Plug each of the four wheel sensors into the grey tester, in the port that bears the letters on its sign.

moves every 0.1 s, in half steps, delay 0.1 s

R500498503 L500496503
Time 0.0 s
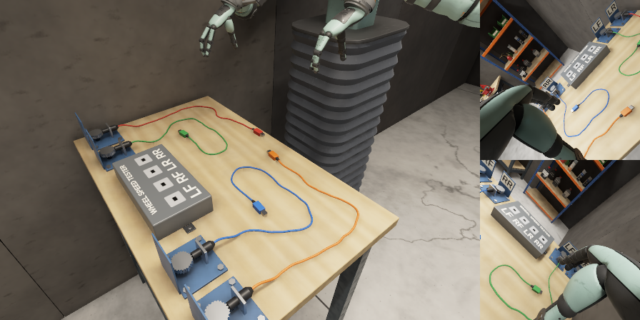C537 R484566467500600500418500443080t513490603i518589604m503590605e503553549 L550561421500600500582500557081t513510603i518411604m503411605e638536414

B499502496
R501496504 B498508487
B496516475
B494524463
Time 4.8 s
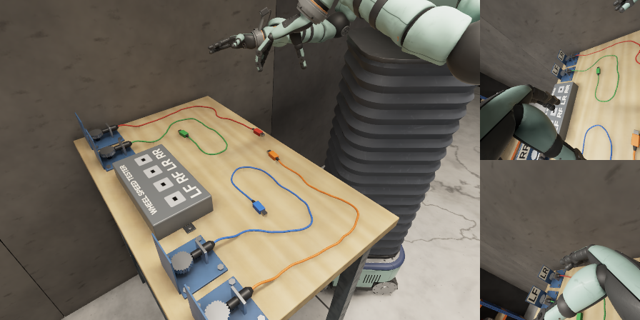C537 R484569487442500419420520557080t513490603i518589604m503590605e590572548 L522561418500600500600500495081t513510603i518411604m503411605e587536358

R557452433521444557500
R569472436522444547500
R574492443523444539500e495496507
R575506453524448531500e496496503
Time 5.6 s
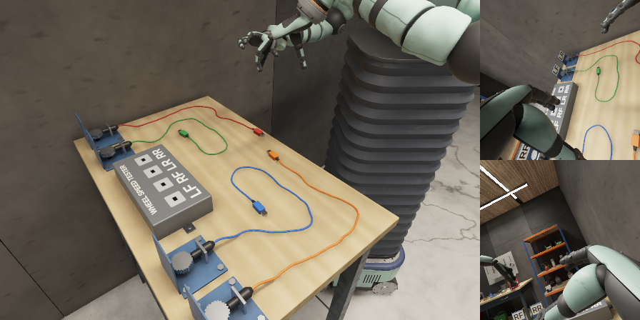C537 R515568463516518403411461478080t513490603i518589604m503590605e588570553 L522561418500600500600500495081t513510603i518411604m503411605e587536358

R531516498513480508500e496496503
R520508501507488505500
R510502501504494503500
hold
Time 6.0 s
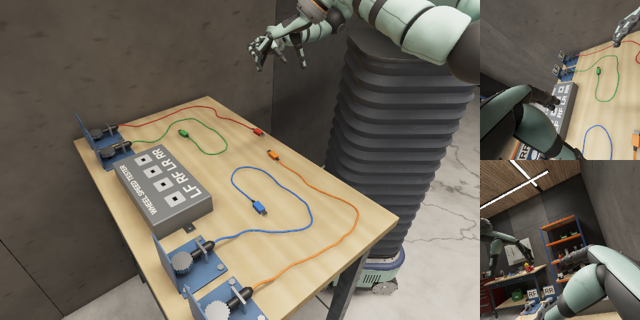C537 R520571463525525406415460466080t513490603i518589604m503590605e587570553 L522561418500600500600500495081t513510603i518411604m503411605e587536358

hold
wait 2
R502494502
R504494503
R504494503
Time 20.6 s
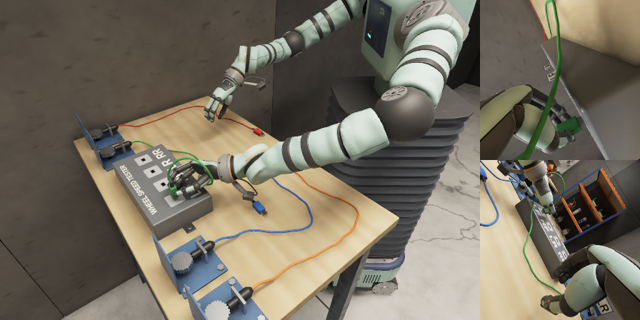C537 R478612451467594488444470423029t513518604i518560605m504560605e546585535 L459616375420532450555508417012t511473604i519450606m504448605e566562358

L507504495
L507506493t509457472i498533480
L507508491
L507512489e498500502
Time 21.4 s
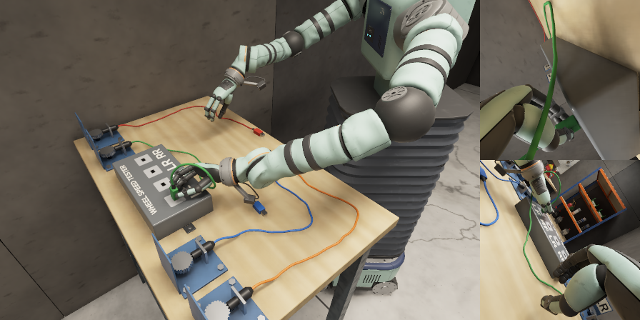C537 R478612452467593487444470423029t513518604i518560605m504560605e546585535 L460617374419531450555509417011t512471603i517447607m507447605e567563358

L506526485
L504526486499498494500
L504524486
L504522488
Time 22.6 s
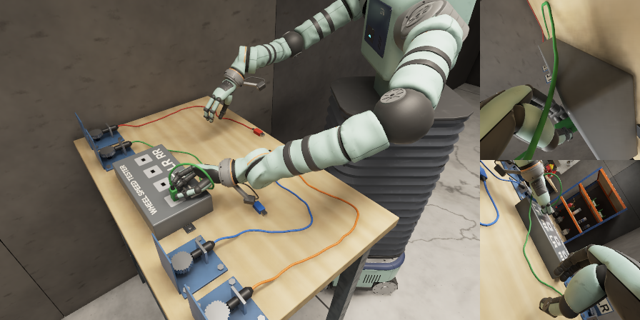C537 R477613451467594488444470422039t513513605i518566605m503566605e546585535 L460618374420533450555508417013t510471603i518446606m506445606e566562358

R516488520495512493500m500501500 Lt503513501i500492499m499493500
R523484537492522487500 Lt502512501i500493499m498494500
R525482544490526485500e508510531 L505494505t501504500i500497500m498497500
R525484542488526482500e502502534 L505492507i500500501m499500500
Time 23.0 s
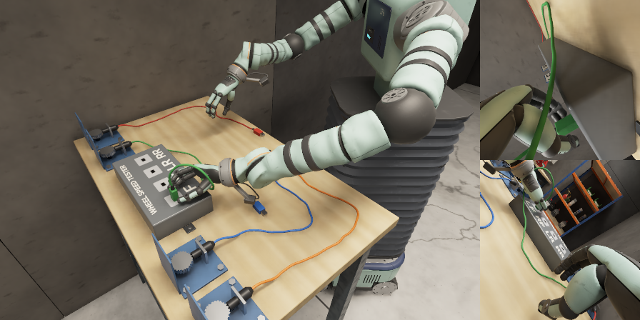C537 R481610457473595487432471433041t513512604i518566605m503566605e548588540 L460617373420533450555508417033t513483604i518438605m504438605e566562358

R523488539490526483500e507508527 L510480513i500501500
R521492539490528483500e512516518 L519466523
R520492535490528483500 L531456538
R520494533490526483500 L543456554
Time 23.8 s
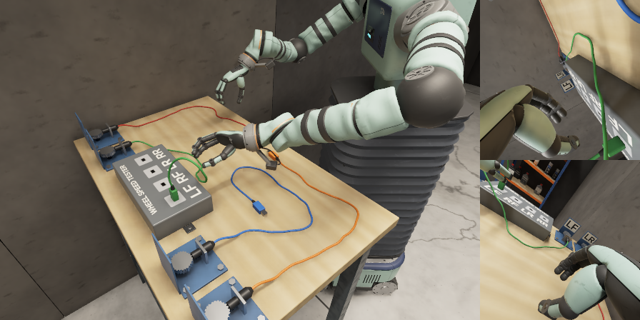C537 R490609471492597478405486472041t513512604i518566605m503566605e554595546 L477605393421536449557509418031t513482604i518439605m504439605e571551354

R515508524490526483500 L545490538524488485500e500486500
R513508522490526485500 L540492533528486486500e498484500
R513514522492524485500 L538496531530488484500e502490498
R511516522492520487500e507508509 L538498531530488484500
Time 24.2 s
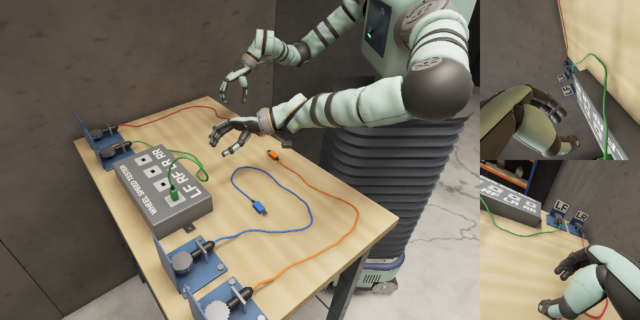C537 R493612476500596471400497492041t513512604i518566605m503566605e558599546 L486604400432555452566518427031t513482604i518439605m504439605e572548353

R508508513495512493500e500500512 L538498531528486484500
L539502529528486484500
L539504527528488484500
L537506525529488482500
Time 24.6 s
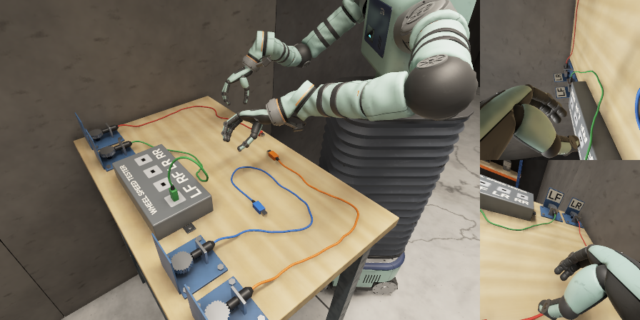C537 R494613478501595469400500497041t513512604i518566605m503566605e558600548 L494606406443571459574524437031t513482604i518439605m504439605e573548353

L535506525528486484500
L535506525528486484500
L531508524528488484500
L527510522528488484500
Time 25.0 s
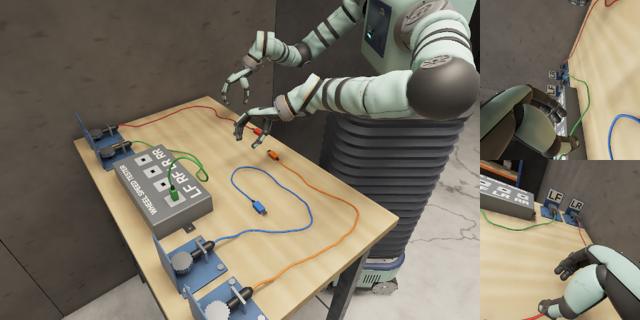C537 R494613478501595469400500497041t513512604i518566605m503566605e558600548 L503609412458587473584526453031t513482604i518439605m504439605e574548353

L527512522528486484500
L525510521528486484500
L520510519530488484500
L518512516529488482500
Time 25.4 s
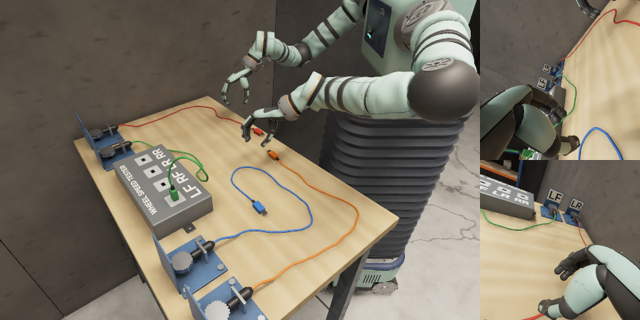C537 R494613478501595469400500497041t513512604i518566605m503566605e558600548 L508612417472596491592523468031t513482604i518439605m504439605e574549352

L515510512529488482500
L511508509528486484500
L507506507528486484500e502496500
L503506504526488485500e502492498
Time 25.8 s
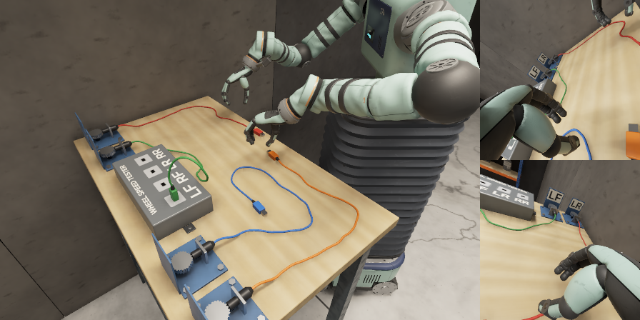C537 R494613478501595469400500497041t513512604i518566605m503566605e558600548 L511615420486598510597516482031t513482604i518439605m504439605e576548352

L502502502517494492500
hold
L504496502500500500500
hold
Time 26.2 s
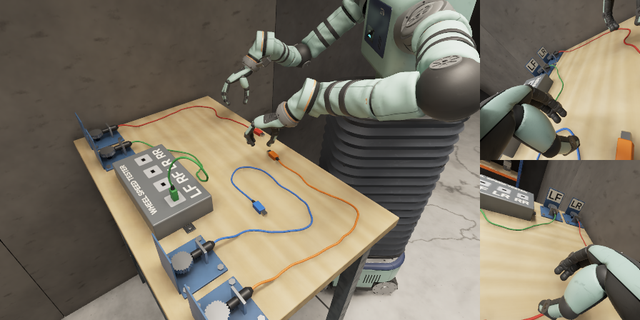C537 R494613478501595469400500497041t513512604i518566605m503566605e558600548 L511616420489598517598514486031t513482604i518439605m504439605e576547352

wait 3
L502498500
L502500500
hold
hold
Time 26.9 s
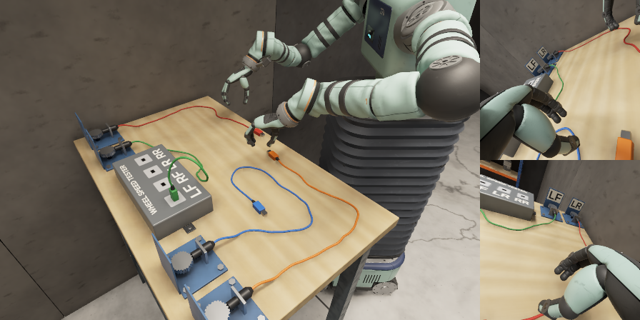C537 R494613478501595469400500497041t513512604i518566605m503566605e558600548 L511616420489598517598514486031t513482604i518439605m504439605e576548351

hold
B501502503
B502506513
B504512527
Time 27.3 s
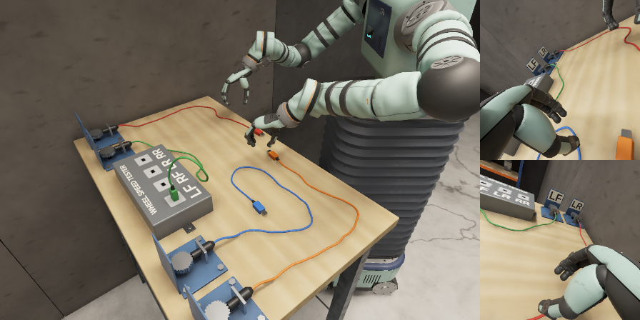C537 R493613475501595469400500495041t513512604i518566605m503566605e557600545 L512616418489598516598514487031t513482604i518439605m504439605e578548350

B507518541
B509523553
B510527561
R503498497 B511530567
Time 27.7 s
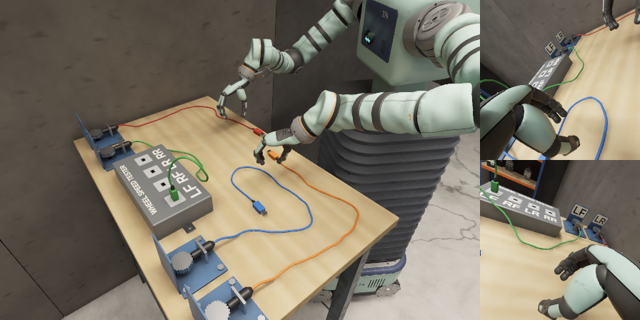C537 R491613445506595469402500480041t513512604i518566605m503566605e543600525 L518616391486598515599513503031t513482604i518439605m504439605e595548335

B511532570
B511532570
B510530567
B509527561
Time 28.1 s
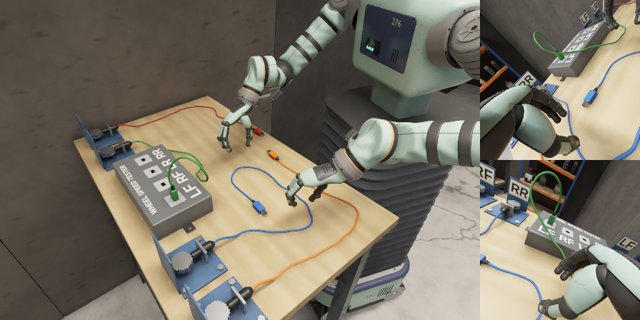C537 R497613404513595472409500459041t513512604i518566605m503566605e531600493 L535616357483598512596514524031t513482604i518439605m504439605e622547319

B508523552
B507518540
B505512527
B502505513
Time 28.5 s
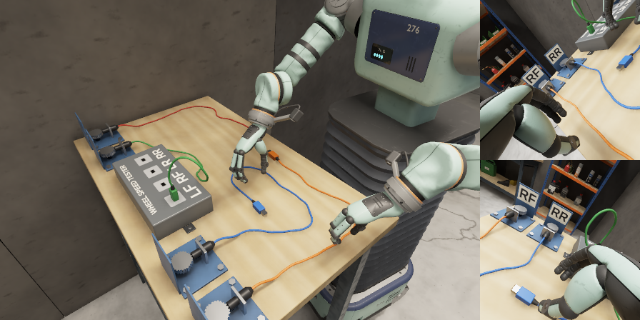C537 R505613380516595474415500448041t513512604i518566605m503566605e526600474 L549616339482598509592514536031t513482604i518439605m504439605e639548312

hold
hold
hold
hold
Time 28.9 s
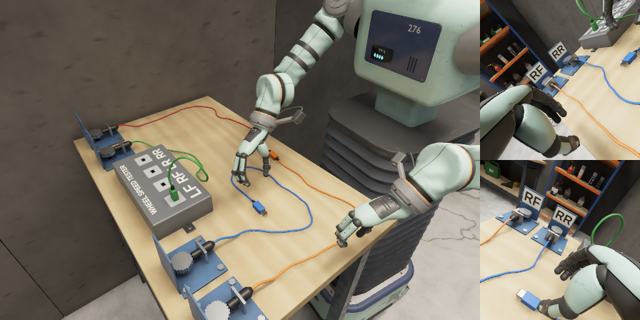C537 R505613380516595473415500448041t513512604i518566605m503566605e526600473 L549616339482598509592514537031t513482604i518439605m504439605e640548312

hold
hold
hold
hold
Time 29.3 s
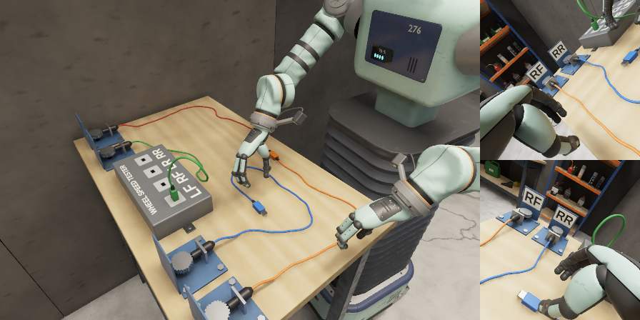C537 R505613379516595474415500448041t513512604i518566605m503566605e526600473 L549616338482598509592514537031t513482604i518439605m504439605e640548312

hold
R499516504
R498534506
R500538507
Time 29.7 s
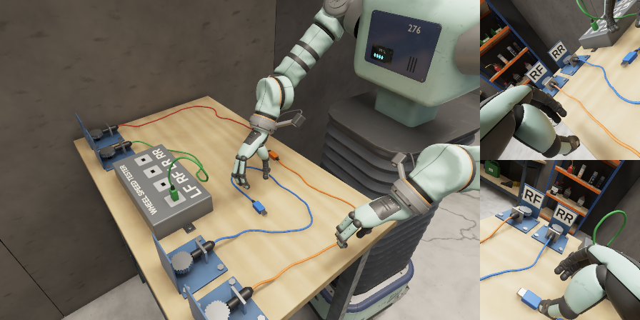C537 R505617380516595474415500448041t513512604i518566605m503566605e527601474 L549616339482598509592514537031t513482604i518439605m504439605e640548312

R500536507
R498520506
hold
hold
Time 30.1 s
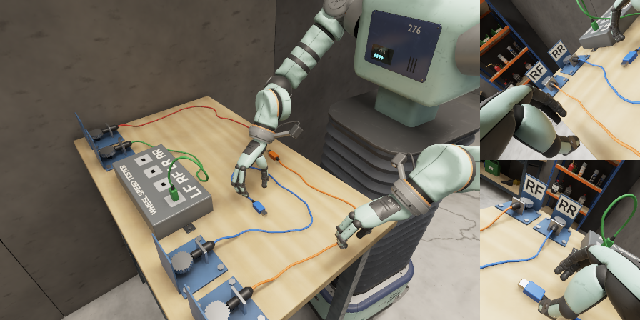C537 R505622381516595474415500448041t513512604i518566605m503566605e528602476 L549616339482598509592514537031t513482604i518439605m504439605e640548312

hold
R510518490500502500500t500505500i500495500m500495500
R516538479
R512542484t500505500i500495500m500495500
R505536496t500505500i500495500m500494500
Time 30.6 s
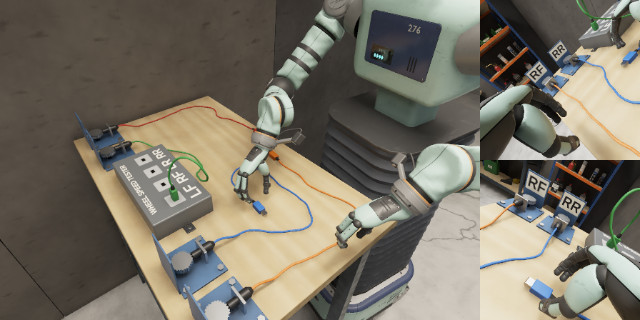C537 R506627378516595474414500448035t513515605i518563605m504563606e530603474 L549616339482598509592514537031t513482604i518439605m504439605e640548312

R500520503t500504500i500495500m500495500
R500504503t500504500i500495500m500494500
Rt500504500i500495500m500495500
Rt500505500i500495500m500495500
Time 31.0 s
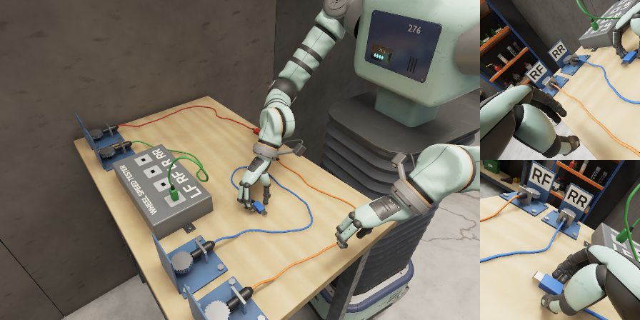C537 R507632377516595474414500448024t513520605i518557605m504557605e531604474 L549616339482598509592514537031t513482604i518439605m504439605e640548312

Rt500505500i500495500m500495500
Rt500505500i500495500m500495500
Rt500503500i500495500m500495500
Rt500505499i500497499m500499499
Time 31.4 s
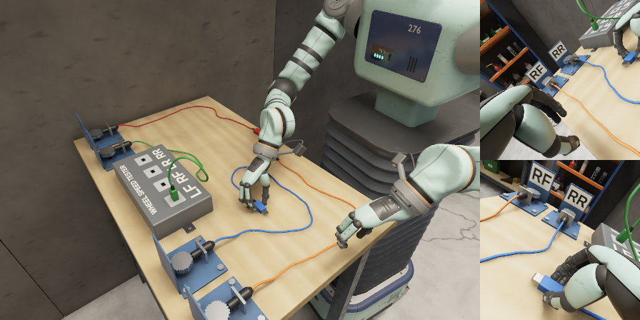C537 R507632377516595474414500448015t513524605i518552606m504552606e531604474 L549616339482598509592514537031t513482604i518439605m504439605e640548312

Rt501513496i500493497m500497498
Rt502521492i499489495m500495497
Rt502519493
Rt501514495i499491497m500495498
hold
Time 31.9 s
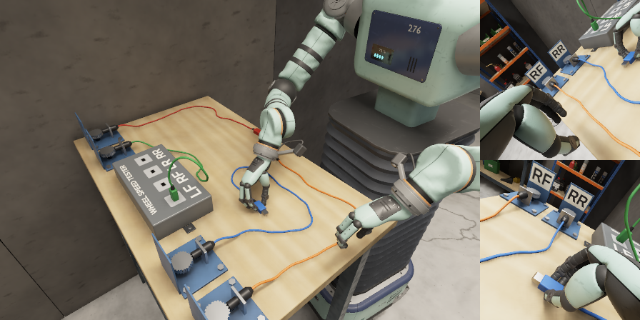C537 R507632377516595474414500448013t513526604i517552605m504552605e531605474 L549616339482598509592514537031t513482604i518439605m504439605e640548312

hold
R499476504503494510500
R497456508504486518500
R494450511505482524500e471480511
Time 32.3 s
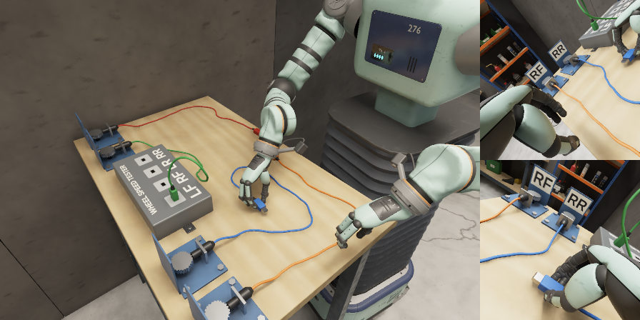C537 R506628378511596476417495444013t513526604i517552605m503552605e530603475 L549616339482598509592514537031t513482604i518439605m504439605e640548312

R489452514504478528500
R484456518505478529500
R480460520505478529500
R475462523505476529500
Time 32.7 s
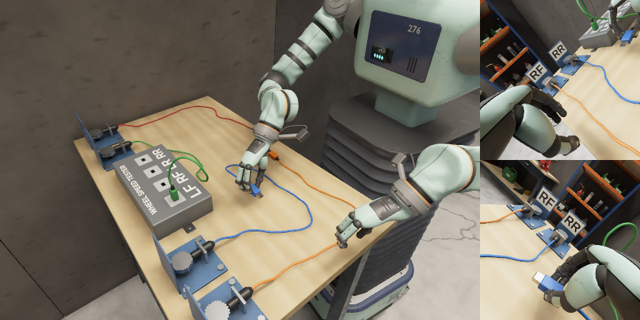C537 R503620381495598480429482432013t513526604i517552605m503552605e525600478 L549616339482598509592514537031t513482604i518439605m504439605e640548312

R471462528507478528500
R468466531507478528500
R466468532505478529500 L498496506
R462472534505478529500 L488494526497500500500
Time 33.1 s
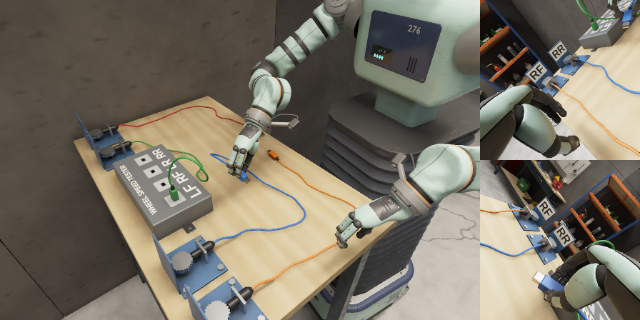C537 R495612387477596482447472420013t513526604i517552605m503552605e518594485 L549616339482598509592514537031t513482604i518439605m504439605e640548312

R458474536507478528500 L474494548492502501500
R455476536505478526500 L460492565489502501500
R454478538504478528500 L453490578489502501500
R452480539505478529500 L449490587488502503500
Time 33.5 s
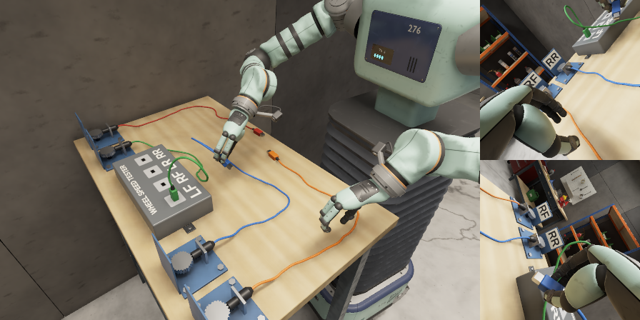C537 R484606395457588480471466411013t513526604i517552605m503552605e511585498 L541615352481598503592517534031t513482604i518439605m504439605e626558312

R451482538507476528500 L446490590486502502500e391556527
R448484538507478528500 L446490590486502502500e388548538
R448486538505478529500 L449490590485504503500e392546549
R448490535505478529500 L449490590485504503500e397542559
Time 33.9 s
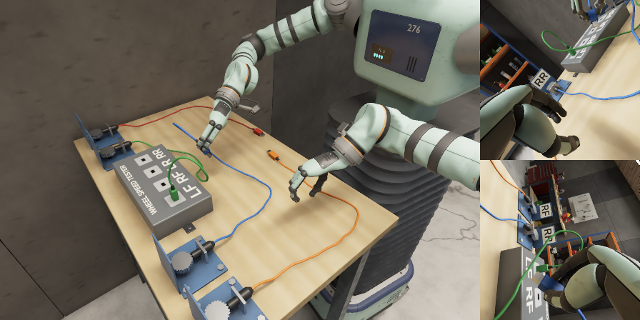C537 R473603402444579476492466406013t513526604i517552605m503552605e509578506 L530614369480598494593521531031t513482604i518439605m504439605e608567317

R449492534505478529500 L448490588488502503500e401536567
R448492531505478529500t500513496 L448490588488502503500e407528575
R448496528505478526500 L449490587486502502500e415522581
R449496527507476528500 L451490584488504503500e425512581
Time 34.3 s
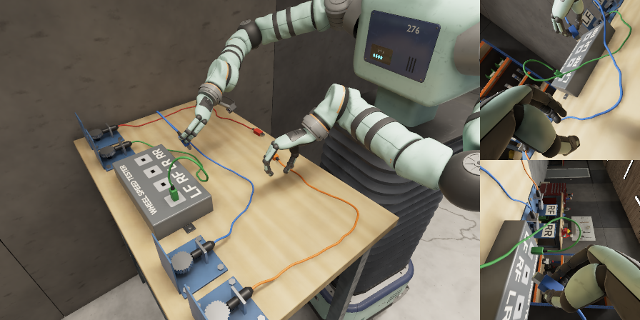C537 R459602410432565467519472406013t513526604i517552605m503552605e506566514 L516612390478596482593526527031t513482604i518439605m504439605e581576337

R451500525505476529500 L456492577489504504500e439506577
R451502521505478529500 L464492563490502503500e452502566
R454502518507478528500 L474492548493502502500e464498553
R455504513507478528500 L488496526
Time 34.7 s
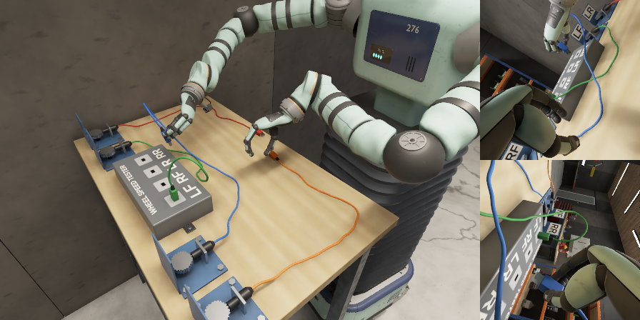C537 R447603414425551457541483410013t513526604i517552605m503552605e504556513 L507611405477594475593529523031t513482604i518439605m504439605e570577352

R457504507505478529500 L498496506
R460508502505478529500 L502496497500500500500
R463512499505480526500 L504496498
R462514494504486518500
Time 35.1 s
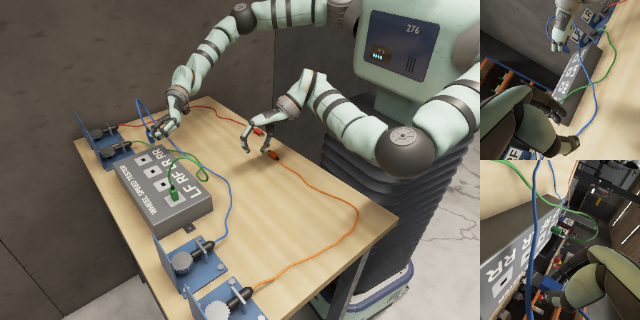C537 R436605415424536446557497418013t513526604i517552605m503552605e502556505 L506611406476594475593529522031t513482604i518439605m504439605e569577354

R467514487503494510500
R479508489t500515495i500489496
R492500494t500517494i500488495m500494498
R501498498500500500500t500513496i500490497m500495499
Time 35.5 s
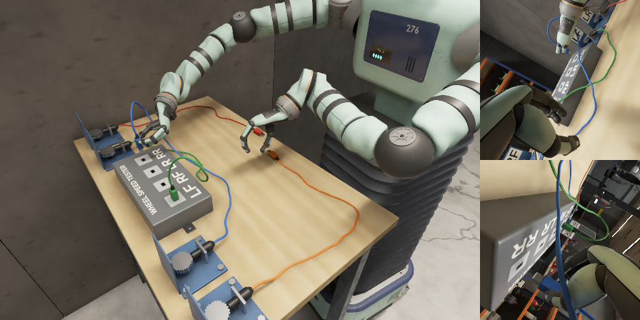C537 R431608413424533444560501420013t512526604i518551605m503552605e501559497 L506611406476594475593529522031t513482604i518439605m504439605e569577354

hold
Rm500495498
hold
hold
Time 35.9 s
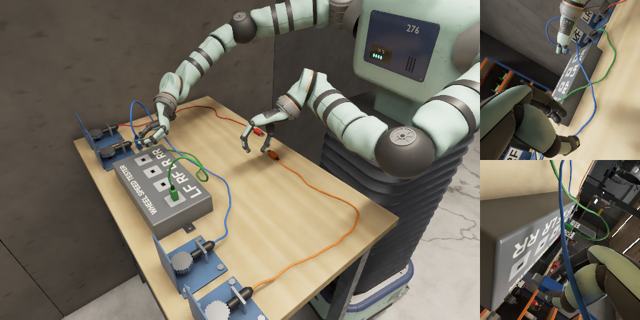C537 R431608413425533443560501420013t512526604i518551605m503552605e501559496 L506611406476594475593529522031t513482604i518439605m504439605e569577354

hold
R505496496 L504498498
R506496495 L504498495
R507494498
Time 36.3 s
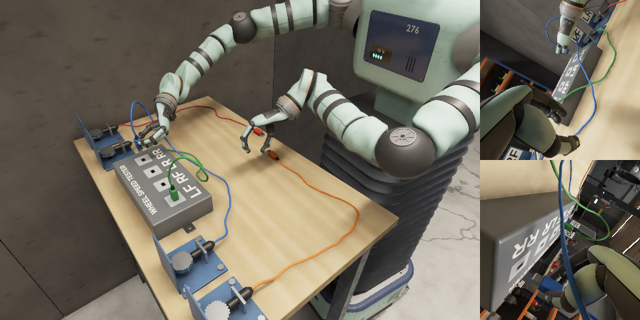C537 R431608413424533444560501420013t512526604i518551605m503552605e501559496 L506611406476594475593529522031t513482604i518439605m504439605e569577353

L504496498
hold
hold
R503510500496500499500
R502522501491498496500
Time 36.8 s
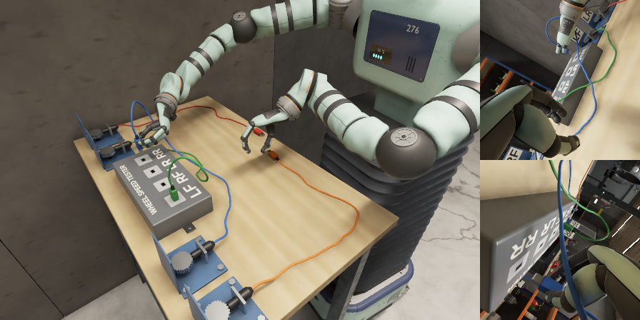C537 R431608413425533443560500420013t512526604i518551605m503552605e502561496 L506611405476594475593529522031t513482604i518439605m504439605e569577353

R502520501t502514496
R504516498
R506512499
R504510501
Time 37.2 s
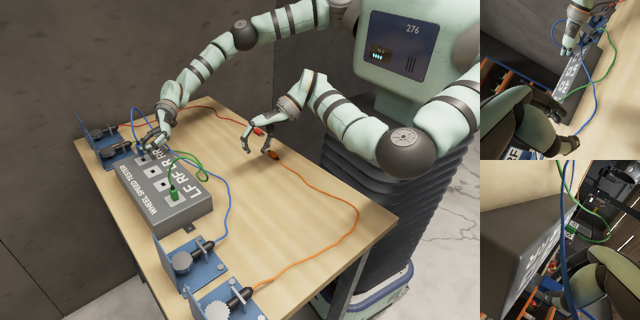C537 R431613413426533441561496421013t513526604i518551605m503552605e503565493 L506611405476594475593529522031t513482604i518439605m504439605e569577353

R504510501
R503508500
R504504498t502517495i499489496m501494498
Rt503519494i499488496m501493498
